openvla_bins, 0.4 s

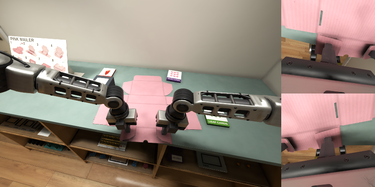R 104 171 501, -14 71 69, 99 15 5, 0. L -58 163 510, 14 73 67, 99 -5 -14, 0. Base. Head 3 43. Camera 1298, 0 -73 -69

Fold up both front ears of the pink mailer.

130 126 126 128 128 128 0 126 125 126 128 128 128 0 128 128 128 128 128
